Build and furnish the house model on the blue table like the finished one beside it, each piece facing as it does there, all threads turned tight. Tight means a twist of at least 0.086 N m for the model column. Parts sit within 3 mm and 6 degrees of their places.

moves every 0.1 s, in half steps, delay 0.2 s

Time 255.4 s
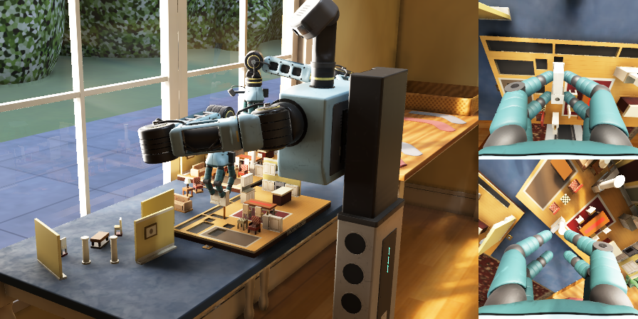C515 R512616797500600500477500597017t519483631i519516631m481516631r481483631e586577783 L485645691500600499551500586009t519513630i519488630m481483631r481514631e449592623

L499514498
L501514497
L501514497
L501514497
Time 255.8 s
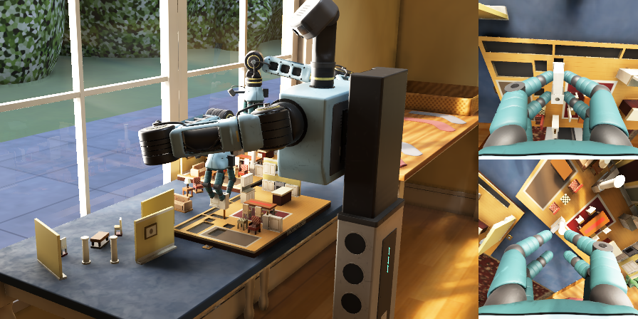C515 R512616797500600500477500597017t519483631i519516631m481516631r481483631e586577783 L485647691500600499551500586009t519513630i519488630m481483631r481514631e449593623

L501514497
L501512497
L501512497t500494497m500516493r500484493
L501512497
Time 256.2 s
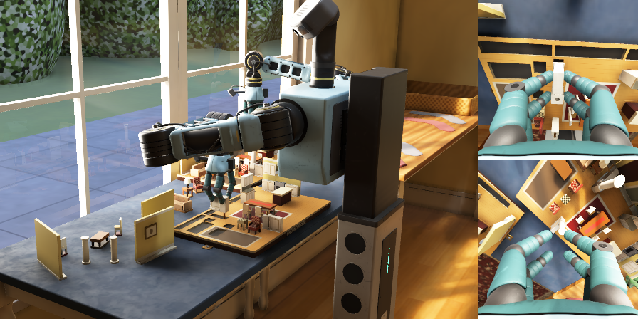C515 R512616797500600500477500597017t519483631i519516631m481516631r481483631e586577783 L485650691500600499551500586009t519513630i519488630m481483631r481514631e450594623

L501514497
L501514497
L501514497
L501514497
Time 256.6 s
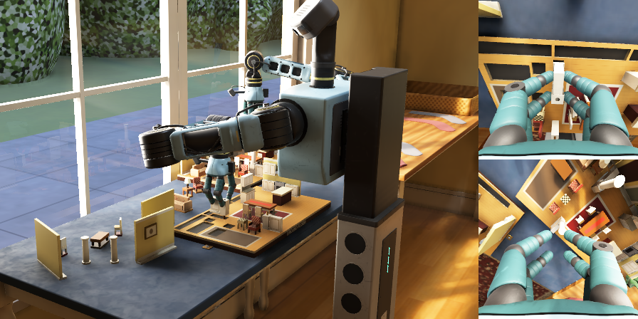C515 R512616797500600500477500597017t519483631i519516631m481516631r481483631e586577783 L485652691500600499551500586009t519513630i519488630m481484630r481514631e450595623

L501514497
L501512497
hold
hold
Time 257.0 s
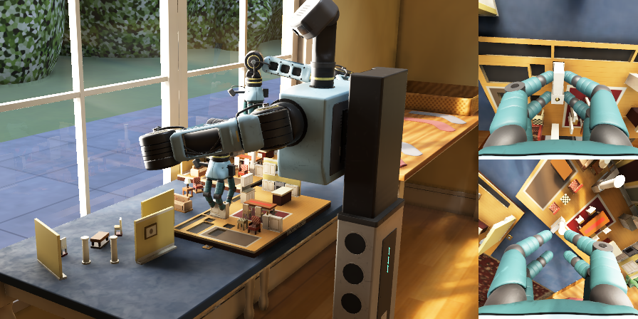C515 R512616797500600500477500597017t519483631i519516631m481516631r481483631e586577783 L485654691501600499551500586009t519513630i519488630m481484630r481514631e450596623

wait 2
L499502498
L499506498t500495499i500509497m500512496r500488495
Lt500498500i500503499m500504499r500496499
L501502497t500501500i500499500m500499500r500501500
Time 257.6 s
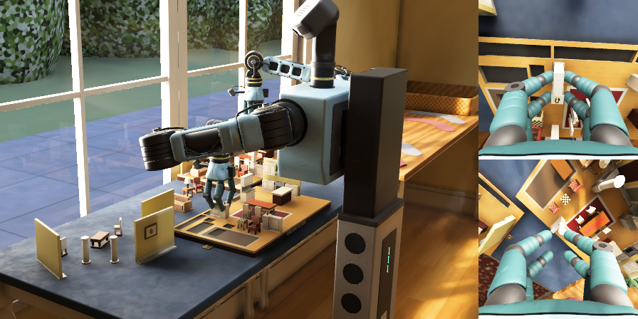C515 R512616797500600500477500597017t519483631i519516631m481516631r481483631e586577783 L485655691500600499551500586010t519513630i519488630m481484630r481514631e450596623

Lt500503500i500497500m500497500r500503500
Lt500504500i500497500m500496500r500504500
Lt500503500
Lt500502500i500496500m500499500r500503500
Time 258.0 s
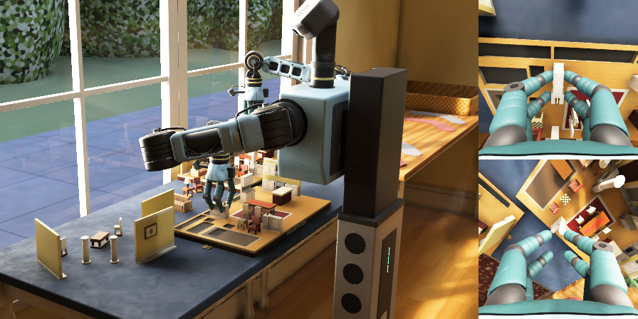C515 R512616797500600500477500597017t519483631i519516631m481516631r481483631e586577783 L485656691500600499551500586014t519515630i519486630m481481631r481517631e450597623

Lt500502500i500496500
L501496497t500503501i500496501r500502500
L501478497i500497501
L498454494
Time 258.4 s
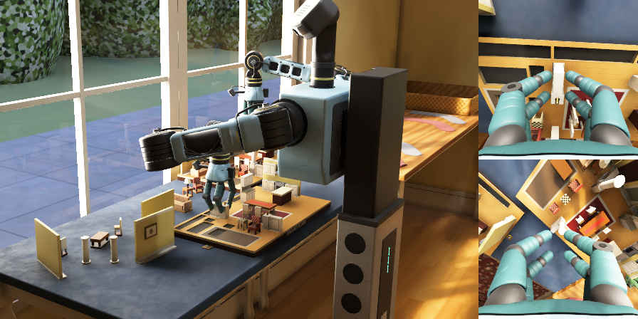C515 R512616797500600500477500597017t519483631i519516631m481516631r481483631e586577783 L485656691500600499551500586021t519518630i519482630m481479631r481520631e450596623

L485428484501490502500
L468412468500474500500t500501500i500499500
L435416440500448500500m500499500
L405432413500422500500t500497500i500503500m500504500r500496500
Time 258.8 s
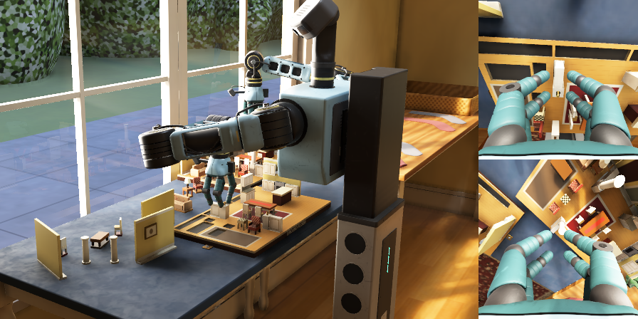C515 R512616797500600500477500597017t519483631i519516631m481516631r481483631e586577783 L484648690500600500549500587025t519520631i519480631m481479631r481521631e449592620

L381454390500404500500t500496499i500506499m500504499r500495499
L370470380498396501500t500496500i500503500m500503500r500497500
L367478377498392501500t500497499i500505499m500505499r500495499
L365482377498390501500t500501500i500499500m500499500r500501500
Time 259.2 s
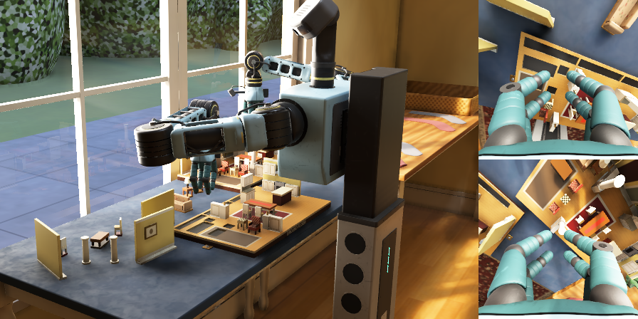C515 R512616797500600500477500597017t519483631i519516631m481516631r481483631e586577783 L468637676500600501508499600020t519518631i519483631m481482630r481518631e451587598

L367482377498390501500t500497499i500506498m500505499r500494498
L364482376498390501500t500501501i500499501m500499501r500501501
L364482376498390501500t500500501
L364484376498390501500i500497501
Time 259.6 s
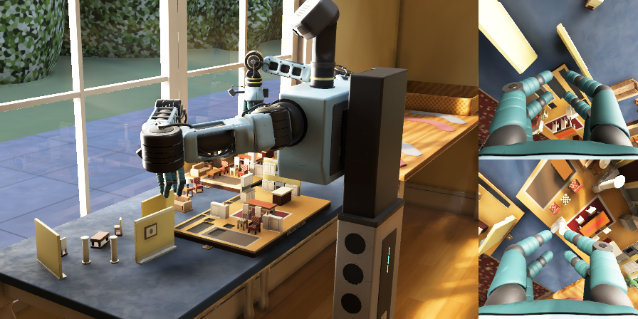C515 R512616796500600500477500597017t519483631i519516631m481516631r481483631e586577783 L446634656501600501449500586015t519516630i519485630m481484630r481515630e459584579

L364484376498390501500
L366484375498390501500r500501500
L366482375496390501500
L367482377496390501500e495492504
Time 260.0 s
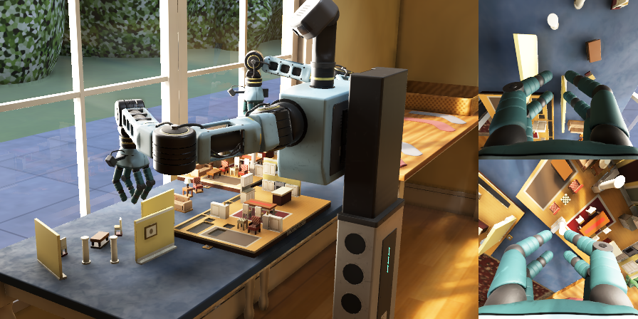C515 R512616796500600500477500597017t519483631i519516631m481516631r481483631e586577783 L424631637501600501408501540018t519517631i519483631m481483631r481516631e465582571

L369484378497392503500e483494517
L373488381497396503500e473494530
R502500499 L387498395497408503500
L406510410496422501500
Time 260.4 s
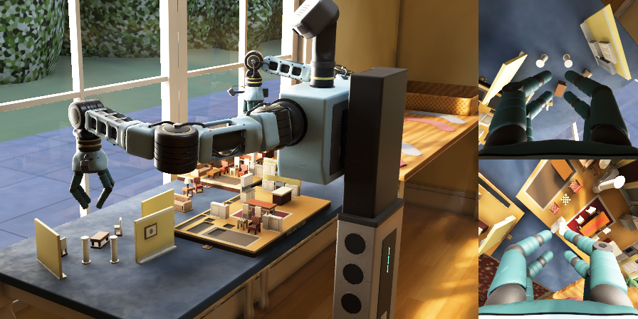C515 R512616796500600500477500597017t519483631i519516631m481516631r481483631e586577783 L402628617501600501402501479018t519517631i519483631m481483631r481517631e463581573

L437524439497446503500
L466532464497468503500
L486526482
L497514493498494501500
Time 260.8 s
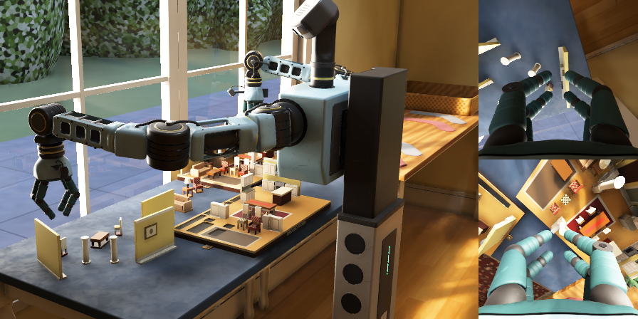C515 R512616796500600500477500597017t519483631i519516631m481516631r481483631e586577783 L387630603501600501419501442018t519517631i519483631m481483631r481517631e459582579

hold
hold
hold
hold
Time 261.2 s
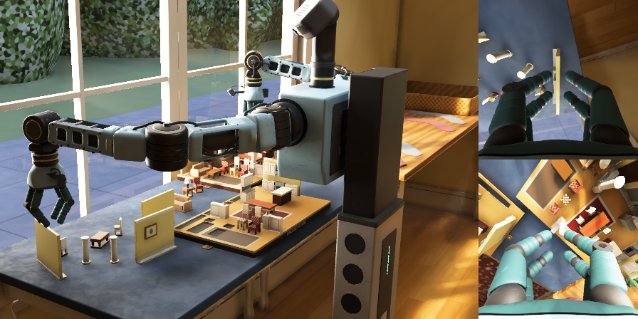C515 R512616796500600500477500597017t519483631i519516631m481516631r481483631e586577783 L386633602501600500421501438018t519517631i519483631m481483631r481517631e459582579

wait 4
L503518501501500502500
L503536501
L503544501
L503540501
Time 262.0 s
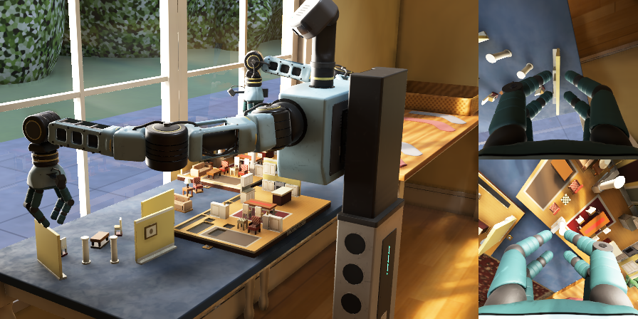C515 R512616796500600500477500597017t519483631i519516631m481516631r481483631e586577783 L385634602500600500421500438018t519517631i519483631m481483631r481517631e459583579

L503526501
hold
hold
Lt500494500i500505500m500505500r500495500
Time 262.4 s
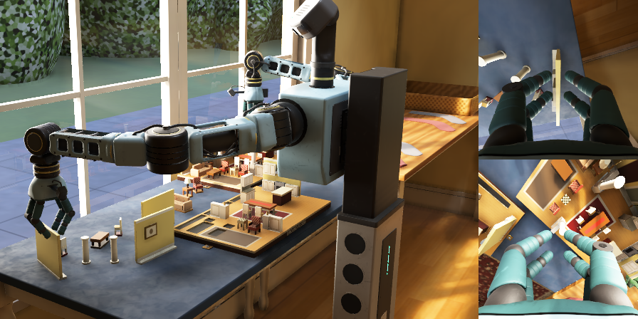C515 R512616796500600500477500597017t519483631i519516631m481516631r481483631e586577783 L385640602500600500421500438018t519517631i519483631m481483631r481517631e459584579

hold
Lt500494500m500505500r500495500
Lt500494500i500505500m500505500r500495500
Lt500494500i500505500m500505500r500495500
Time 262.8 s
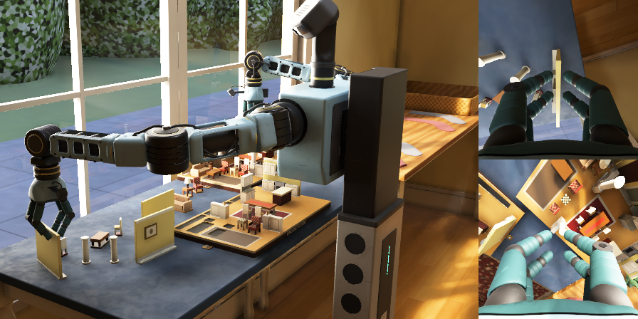C515 R512616796500600500477500597017t519483631i519516631m481516631r481483631e586577783 L386641602500600500421500438010t519512631i519487631m481487631r481514631e459584579

Lt500494500i500505500m500505500r500495500
Lt500500499i500500499m500500499r500497500
Lt500493496i500511495m500510495r500490495
Lt500487493i500520490m500520490r500482490
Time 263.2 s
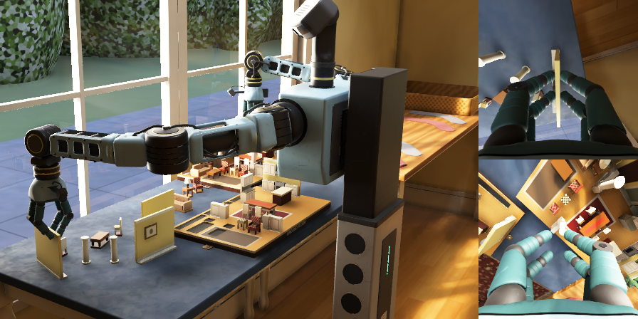C515 R512616796500600500477500597017t519483631i519516631m481516631r481483631e586577783 L386640602500600500421500438004t519508632i519489632m481490632r481510632e459584579

Lt500482490i500527485m500526485r500475485
Lt500483491r500477486
Li500525486
hold
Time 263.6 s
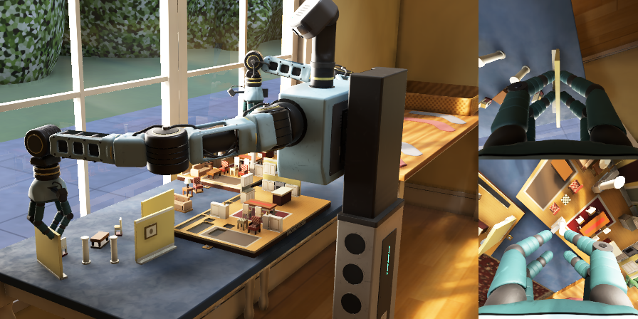C515 R512616796500600500477500597017t519483631i519516631m481516631r481483631e586577783 L386641602500600500421500438001t519507631i519490631m481491631r481508631e459584579

hold
L502478499
L503454501
L505414502
L510382509500502500500
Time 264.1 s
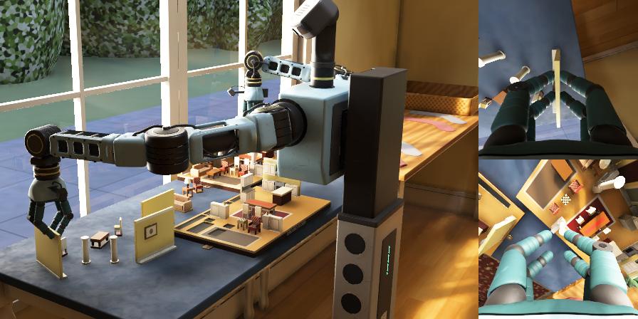C515 R512616796500600500477500597017t519483631i519516631m481516631r481483631e586577783 L385639602500600500421500438001t519507630i519490631m481491631r481508630e459584579

L525364525500506500500
L541362544500512500500
L566384573500520500500
L585414595500528500500
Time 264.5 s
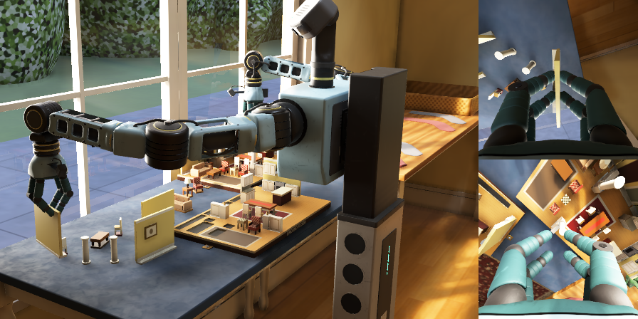C515 R512616796500600500477500597017t519483631i519516631m481516631r481483631e586577783 L387621604500600500420500440001t519507630i519490631m481491631r481508630e459579579

L602450614500532500500
L610474624501534497500e502494499
L614490629501536497500
L617496630501536497500
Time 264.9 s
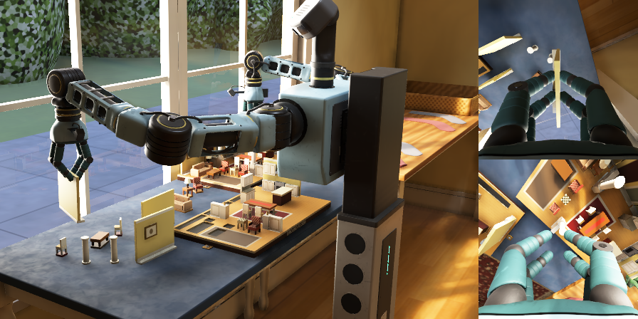C515 R512616796500600500477500597017t519483631i519516631m481516631r481483631e586577783 L401608620499600499412499452001t519507630i519490631m481491631r481508630e460578577

L617498632501538497500
L617498632501538497500
L617498632501538497500
L617500630501536497500
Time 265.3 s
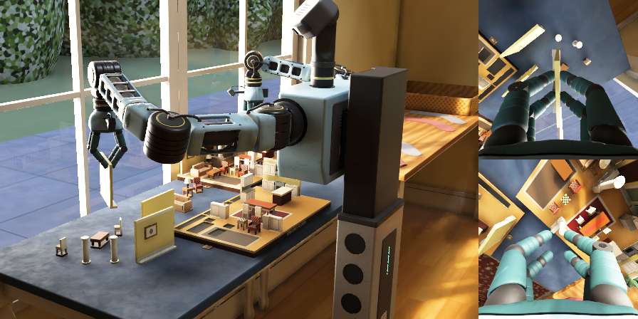C515 R512616796500600500477500597017t519483631i519516631m481516631r481483631e586577783 L419607641499600499404498471001t519507630i519490631m481491631r481508630e457577581

L617498632503536497500e466486582
L617498632503536497500e469472594
L617498632501536497500t500485492i500526485e473462605
L618498629501536497500e480460616
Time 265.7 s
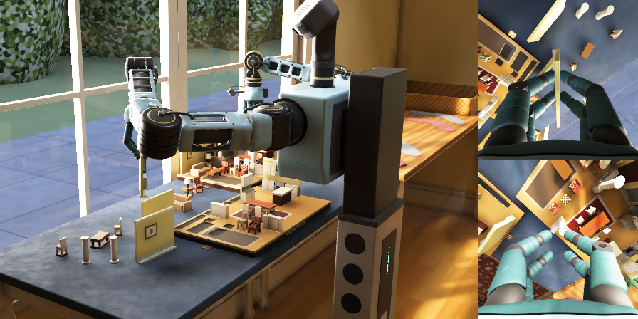C515 R512616796500600500477500597017t519483631i519516631m481516631r481483631e586577783 L437607663499600499400499492001t519507630i519490631m481491631r481508630e452575594

L617498630502538499500e487466624
L617498630502538499500e496472631
L617498630502538499500
L617500630501536497500
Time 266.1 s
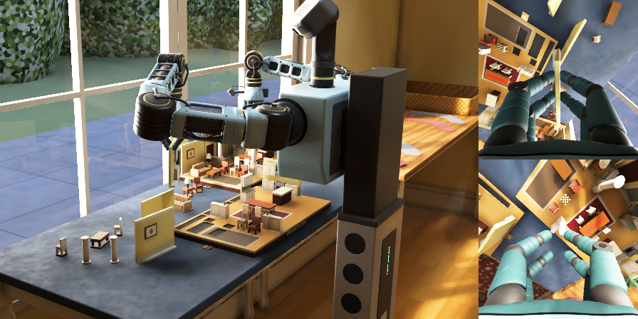C515 R512616797500600500477500597017t519483631i519516631m481516631r481483631e586577783 L456606685499600499401499512001t519507630i519490631m481491631r481508630e449569614

L617498630503536497500
L618500629504536499500
L618506627504536499500
L614518624504536499500
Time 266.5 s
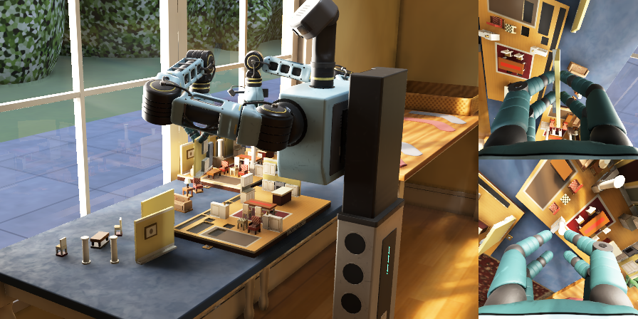C515 R512616797500600500477500597017t519483631i519516631m481516631r481483631e586577783 L474606707500600499405500533001t519507630i519490631m481491631r481508630e453567639

L603544612502532499500
L587570592502526499500
L561596566504518499500
L537610539504512499500
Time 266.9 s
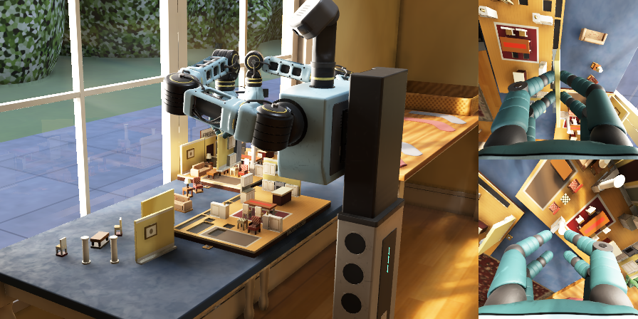C515 R512616797500600500477500597017t519483631i519516631m481516631r481483631e586577783 L492610727500600499414500550001t519507630i519490631m481491631r481508630e465568659

L517604517
L509588505
L504562500
L504540499
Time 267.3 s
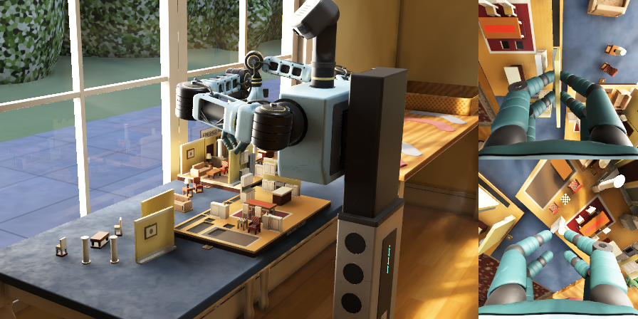C515 R512616797500600500477500597017t519483631i519516631m481516631r481483631e586577783 L498627734500600499417500556001t519507630i519490631m481491631r481508630e468575664

L501520497
L501510497
L500504496
hold
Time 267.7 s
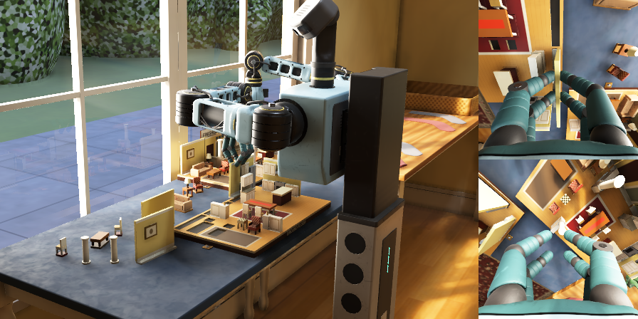C515 R512616797500600500477500597017t519483631i519516631m481516631r481483631e586577783 L498634734500600500417500556001t519507630i519490631m481491631r481508630e468578664

hold
hold
L501498497
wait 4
L500498496
Lt500485493
hold
hold
L499500496
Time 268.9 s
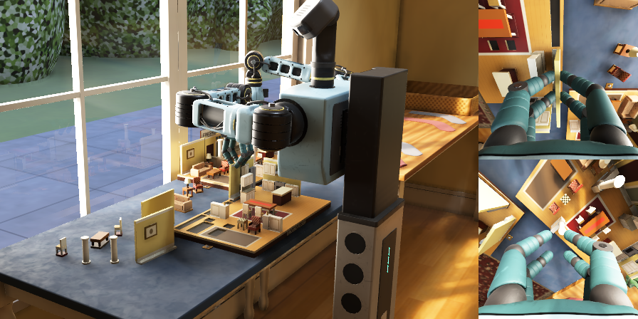C515 R512616797500600500477500597017t519483631i519516631m481516631r481483631e586577783 L498635734500600500417500556001t519507631i519490631m481491631r481508630e467578664

L499504496500502496500
L499506498
L501506497
L501506497500500500500
L501506497
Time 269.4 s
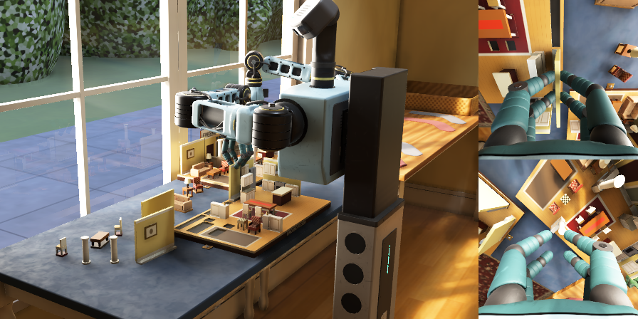C515 R512616797500600500477500597017t519483631i519516631m481516631r481483631e586577783 L498636734502600500418502557001t519507631i519490631m481491631r481508630e467579663

hold
hold
hold
L500498496
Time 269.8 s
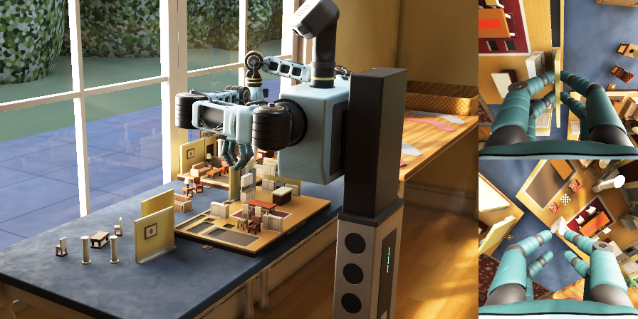C515 R512616797500600500477500597017t519483631i519516631m481516631r481483631e586577783 L498637734502600500418502557001t519507631i519490631m481491631r481508630e467579664

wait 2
L501500497
L501504497t500489495i500520489m500519490r500482490
Lt500496498i500507497m500507497r500494497
Lt500501500i500499500m500499500r500501500
Lt500503500i500497500m500497500r500503500
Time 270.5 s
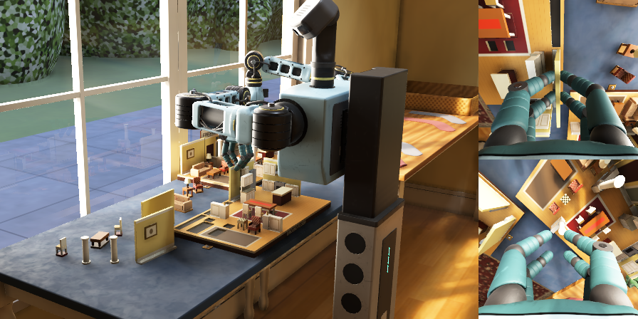C515 R512616797500600500477500597017t519483631i519516631m481516631r481483631e586577783 L498637734501600499418501557002t519508631i519490631m481491631r481509631e467580664

Lt500504500i500496500m500495500r500504500
hold
Lt500503500m500498500
Lt500502500
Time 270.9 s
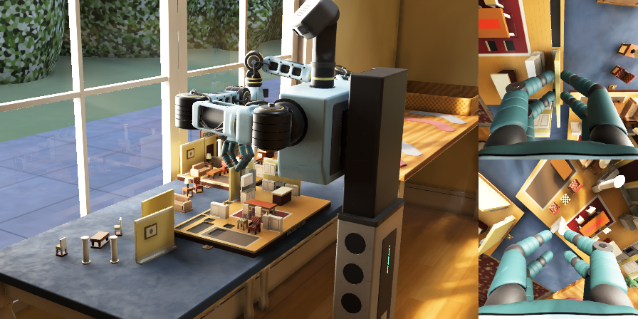C515 R512616797500600500477500597017t519483631i519516631m481516631r481483631e586577783 L498637734502600500418501557010t519512631i519486631m481487631r481512631e467580664

R498500494 L501496497t500502500r500501500
R481510484500496500500 L501482497r500501500
R457524468500494500500 L498464494500502500500
R425542448500488500500 L484452481500512500500
R396558429500484500500 L464448463500524500500
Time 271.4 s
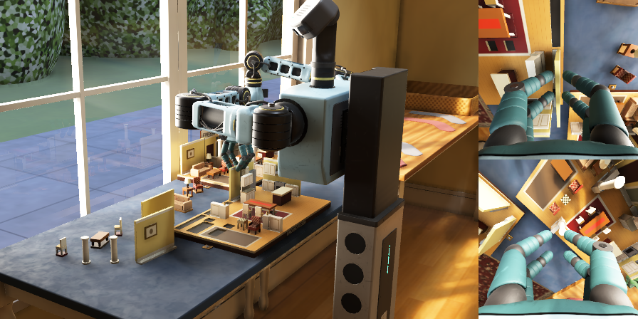C515 R511617796500600500476500597017t519483631i519516631m481516631r481483631e584577783 L498636734502600500418501557013t519514631i519485631m481486631r481514631e467579663

R378570415501482502500 L435456434500544500500
R369576410501480502500 L410464409500562500500t500502500i500499500m500498500r500502500
R369578408501480502500 L392472392502576499500
R374580412501482502500 L385478384500584500500
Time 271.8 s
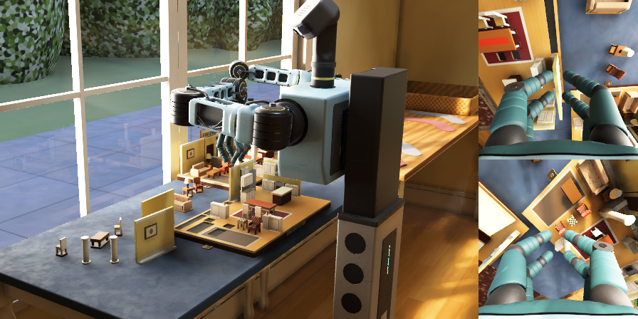C515 R494627785501600500468501595017t519483631i519516631m481516631r481483631e567580782 L491628728501600500428501569013t519514631i519485631m481486631r481514631e460575654

R392582423501484502500 L382482382500586500500i500499500
R415580439501488504500 L381482380500586500500
R448570461501490504500 L381484380501586502500
R472556479 L383484379499586503500
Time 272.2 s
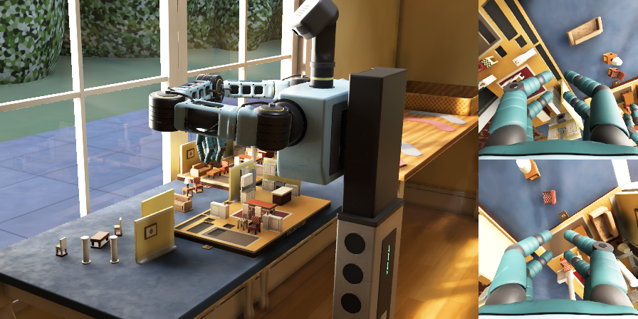C515 R474640771501600499458501591017t519483631i519516631m481516631r481483631e549586775 L472625709501600500466500594016t519516631i519484631m481484631r481516631e450575633

R490534491 L383484379499586503500
L381484380498586501500
L381484380498586501500
R502500499 L379484380498588501500
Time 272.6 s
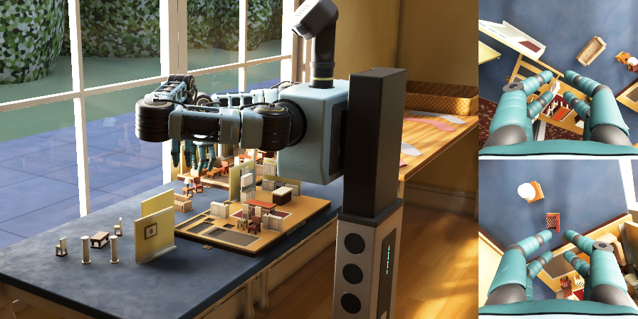C515 R469649768500600500455500589017t519483631i519516631m481516631r481483631e545589772 L453622690501600501515499599016t519516631i519484631m481484631r481516631e448576611

L381482380499588503500
L381484380499586503500
L382484383501584502500
L388484387501580502500e517494452
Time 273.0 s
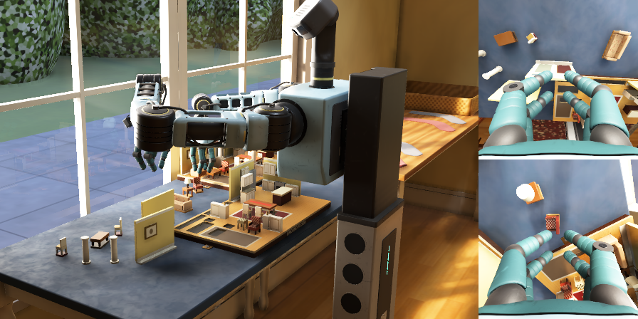C515 R469649768500600500455500589017t519483631i519516631m481516631r481483631e545589772 L433619670501600500560499580016t519516631i519484631m481484631r481516631e451577595

L400486400499572503500
L416488413499562503500
L437490435499548503500
L455492453498534501500
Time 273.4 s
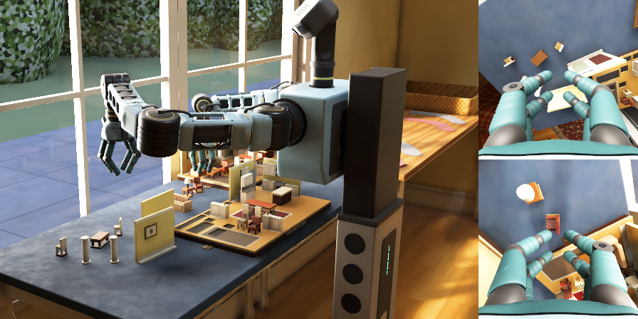C515 R469649767500600500455500589017t519483631i519516631m481516631r481483631e545588772 L415617652501600501588499547016t519516631i519484631m481484631r481516631e454576587

L474496474
L488498487498508501500
hold
hold
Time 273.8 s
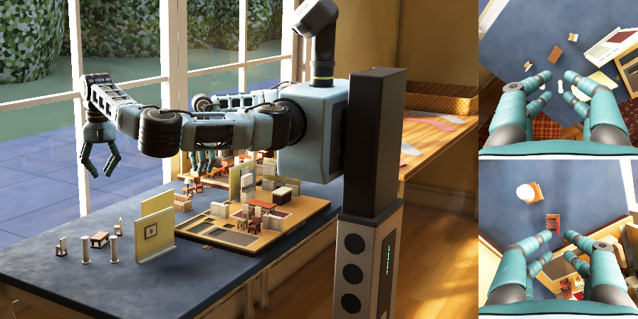C515 R469649767500600500455500589017t519483631i519516631m481516631r481483631e545588772 L407616645501600500596499529016t519516631i519484631m481484631r481516631e455576586

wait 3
L505498502
R504500500 L506498504
hold
hold
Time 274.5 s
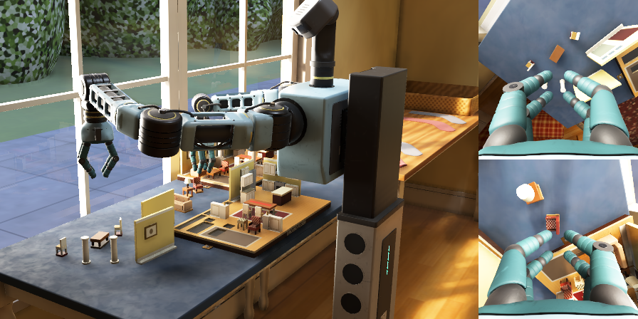C515 R469649768500600500455500589017t519483631i519516631m481516631r481483631e545588772 L407616645500600500596500529016t519516631i519484631m481484631r481516631e455576587

hold
hold
R502518499
R502536499
R504546499
